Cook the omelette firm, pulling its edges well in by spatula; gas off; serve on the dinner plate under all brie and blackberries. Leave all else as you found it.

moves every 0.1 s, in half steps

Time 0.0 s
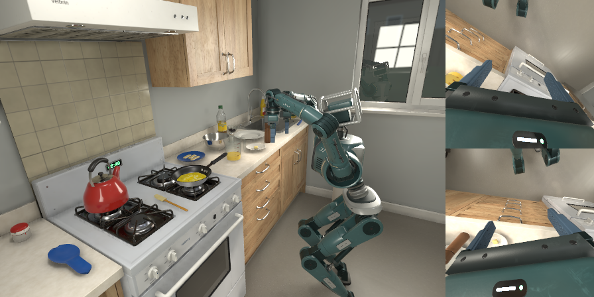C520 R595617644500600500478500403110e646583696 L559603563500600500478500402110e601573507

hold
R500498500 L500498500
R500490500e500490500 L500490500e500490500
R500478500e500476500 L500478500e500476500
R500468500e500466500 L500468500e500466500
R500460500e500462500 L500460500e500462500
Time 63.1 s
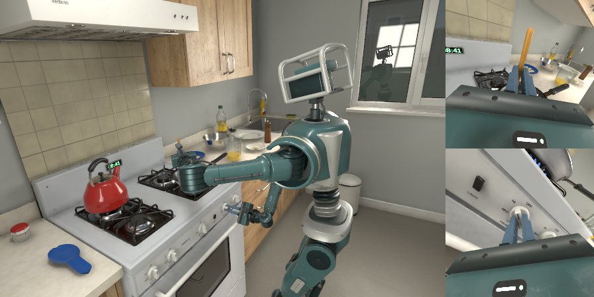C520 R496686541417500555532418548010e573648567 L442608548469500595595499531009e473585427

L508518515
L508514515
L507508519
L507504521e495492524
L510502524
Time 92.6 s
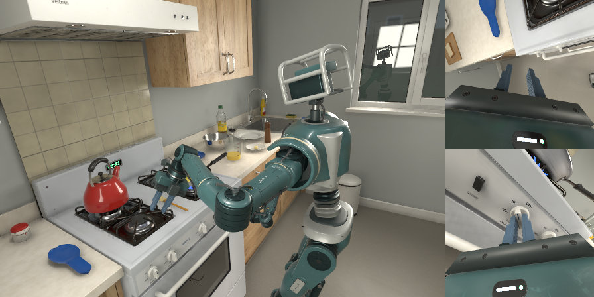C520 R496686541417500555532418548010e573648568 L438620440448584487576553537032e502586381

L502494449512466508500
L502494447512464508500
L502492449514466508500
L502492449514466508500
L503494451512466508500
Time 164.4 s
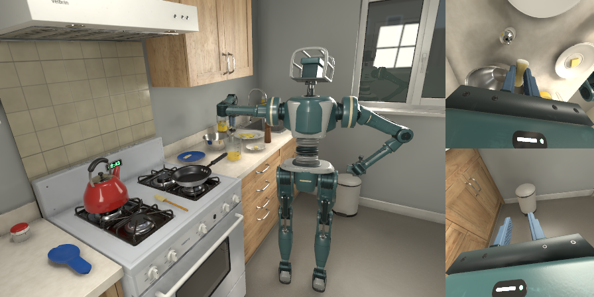C520 R714696654532542585593502463034e749619601 L514630741496600494578500437018e497581670

L576524571500498500500
L576528571500498500500
L575532573500496500500
L573534572
L569538571502496501500e550520574
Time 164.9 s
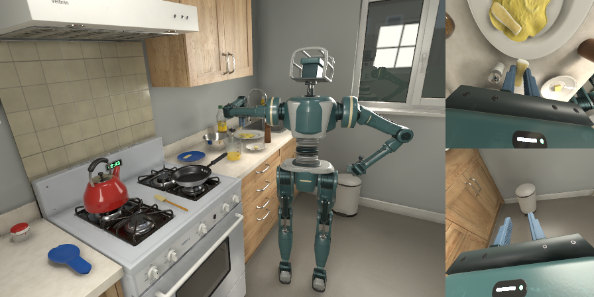C520 R714696654532542585593502463034e749619601 L534638760496600494579500439018e507589693

L567542571502496501500
L565544572500496500500
L563550572500494500500
L553556563501494498500
L542560551502494499500
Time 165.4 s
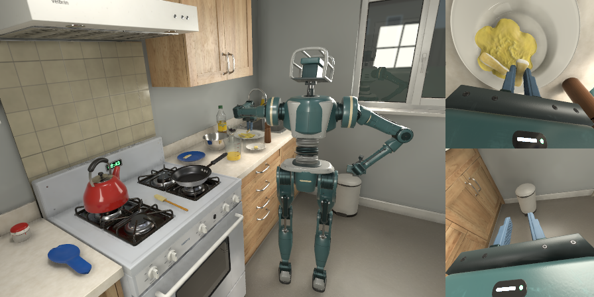C520 R714696654532542585593502463034e749619601 L550651779496600493582499443018e525596711

L524554532502496501500
L509546513
L501534502
L498526499
L500516500
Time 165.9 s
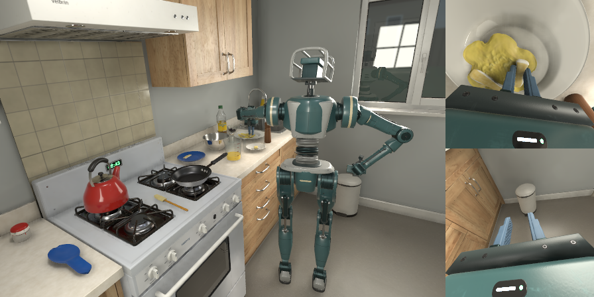C520 R714696654532542585593502463034e749619601 L552661782496600494583500444018e531600715

hold
hold
L498500499500500500516
L498498499
L500496500
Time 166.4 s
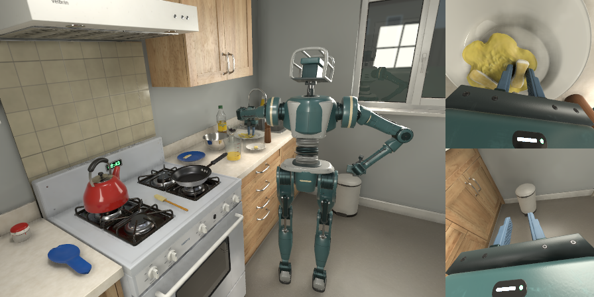C520 R714696654532542585593502463034e749619601 L552661782496600494583500444033e531600715

L500494500
hold
L500498500
hold
hold
L502486501
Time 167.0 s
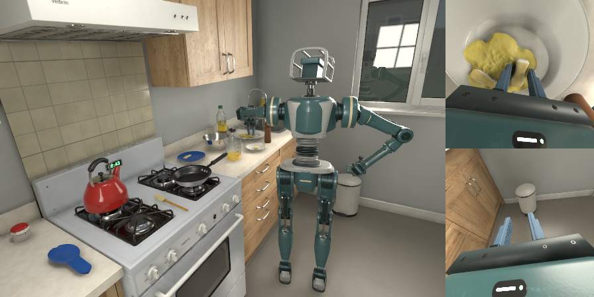C520 R714696654532542585593502463034e749619601 L552660782496600494583500444034e531600715

L500472500
L489454495499500502500
L475440485498500506500
L452436470500502508500
L433440456499502510500
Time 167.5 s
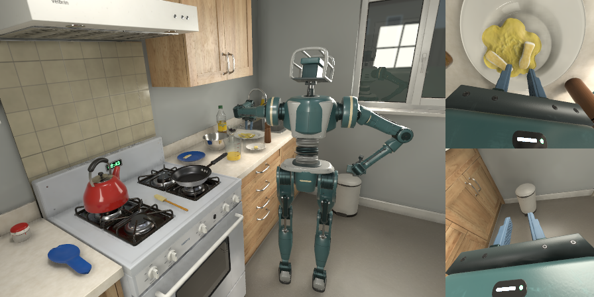C520 R714696654532542585593502463034e749619601 L545646777491599494582504443034e525595712

L421448447497500510500
L423456443498500508500
L421462441498500506500
L420466438498500506500
L422470439499500504500
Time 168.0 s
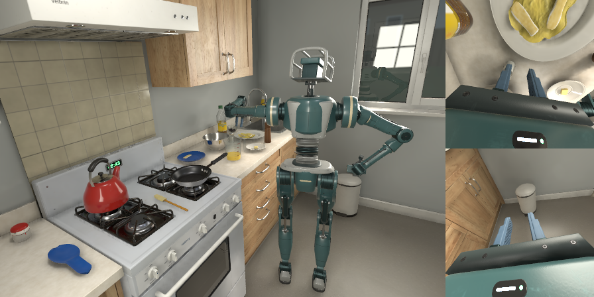C520 R714696654532542585593502463034e749619601 L523635761485599493582509443034e509589696

L422474437499500504500
L418478436499498504500
L418480436499498504500
L419484434
L421486434498500501500
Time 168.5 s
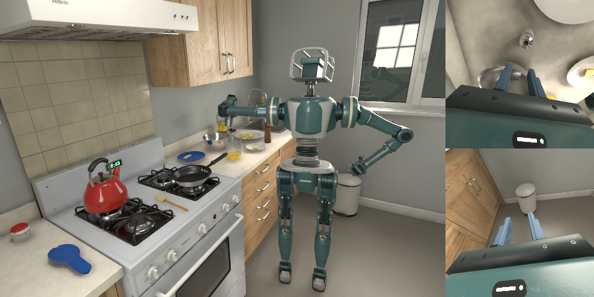C520 R714696654532542585593502463034e749619601 L504631745483598493582510444034e499584676

L419488434498498501500
L419492434
L419494432e488486432
L419496432499498502500e492492433
L419500434e496490441
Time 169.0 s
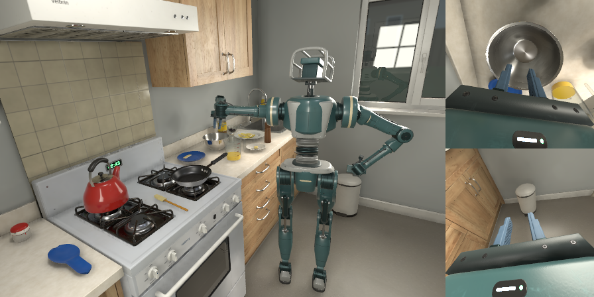C520 R714696654532542585593502463034e749619601 L480629725482598491583510445034e495579657

L419504434498498499500e499488446
L421508432499496498500e500494448
L421510432
L421514432498498499500
L421518434499496498500
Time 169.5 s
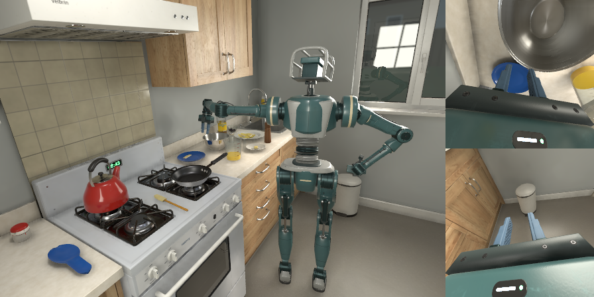C520 R714696654532542585593502463034e748619601 L458632706485598490585508447034e495577644

L423524435499496498500e502506478
L425530435499496498500e500514485
L427536436499496496500
L427542440499496496500
L431550443499496496500
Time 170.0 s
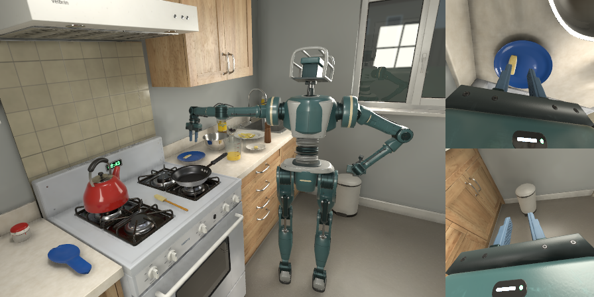C520 R714696654532542585593502463034e749619601 L438642689490599489587504451034e495579641

L438556447499496496500
L450564457497496495500
L463566469499496496500
L480552484
L493534496
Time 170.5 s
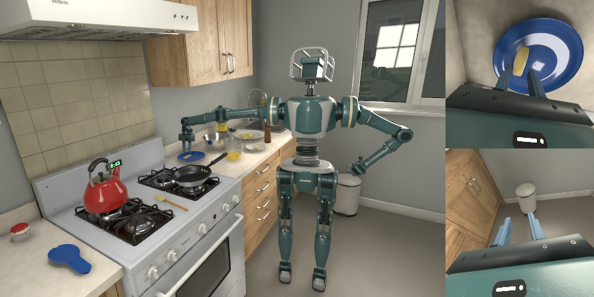C520 R714696654532542585593502463034e749619601 L428657681494599488589500453034e494587649

L500518500
L500510500
hold
hold
hold
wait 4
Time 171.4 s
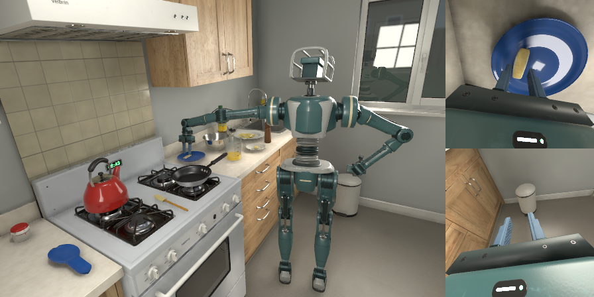C520 R714696654532542585593502463034e749619601 L428659681494599488588500453034e494588650

L500502500e501508498
L500506500
L500508500500502500500
L498510499
L500510500
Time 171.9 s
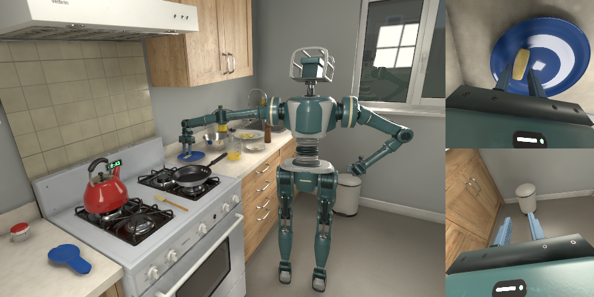C520 R714696654532542585593502463034e749619601 L428661681493599488588500453034e494589650

L500510500
L498510499
L498508499
L500508500
L502508499
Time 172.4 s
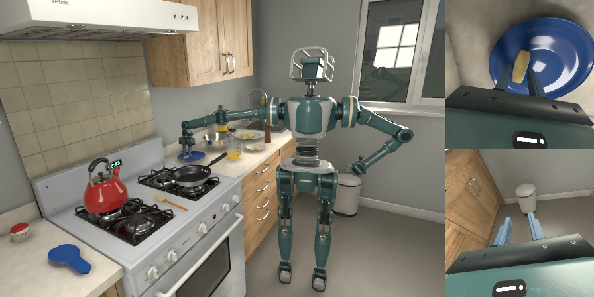C520 R714696654532542585593502463034e749619601 L428663681493599488588500452034e494590651

L505506497
L507506496
L505506495
L502506499
L500508500
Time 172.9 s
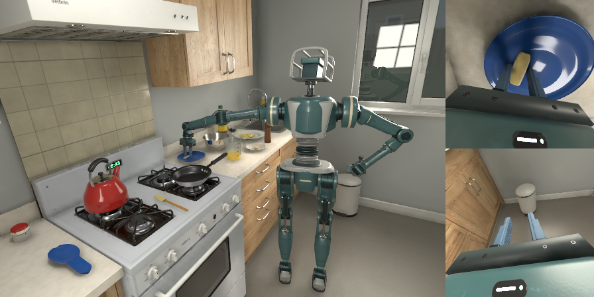C520 R714696654532542585593502463034e749619601 L429665680493599488588500453034e494591649

L500508500
L500500500
hold
hold
hold
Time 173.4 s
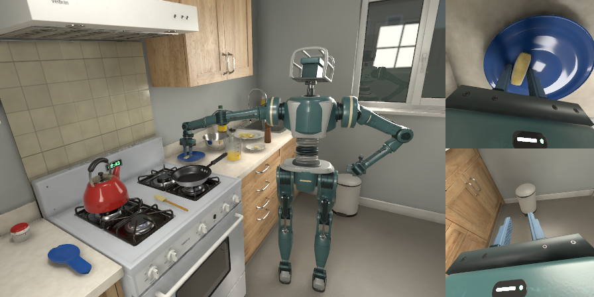C520 R714696654532542585593502463034e749619601 L429665680493599488588500453034e494590649

hold
hold
L499500502500500500485
hold
hold
L500500500500500500493
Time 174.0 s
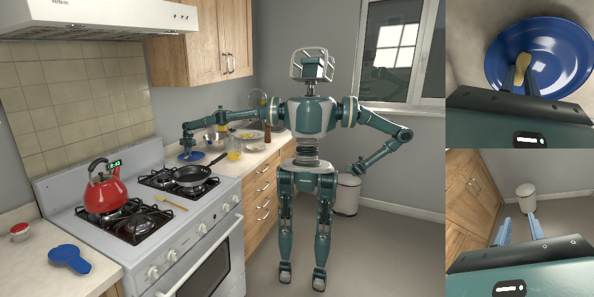C520 R714696654532542585593502463034e749619601 L429665680493599488588500453017e494591649

hold
hold
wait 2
L500488500
L502472501
L504456501500502500500
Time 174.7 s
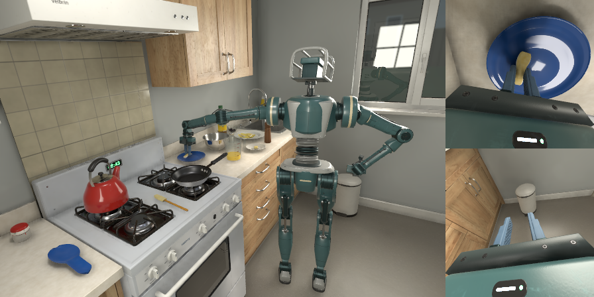C520 R714696654532542585593502463034e749619601 L429661680493599488588500452017e494589648

L505442505500506500500
L511428520500514500500
L521420535498524499500
L534422549498528499500e503472490
L545430560500530500500
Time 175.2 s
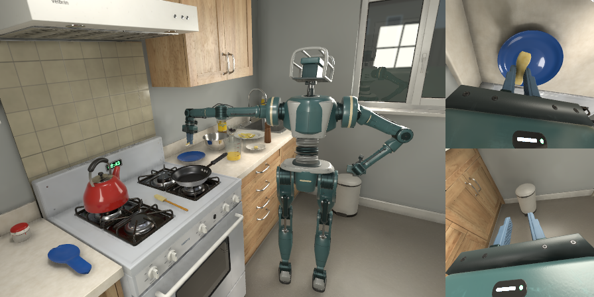C520 R714696654532542585593502463034e749619601 L435641689491599489578500437017e494580644

L552440566500530500500
L559450571501528498500
L564460576501526498500
L566468577500522500500e500498523
L568476577500522500500e498506531
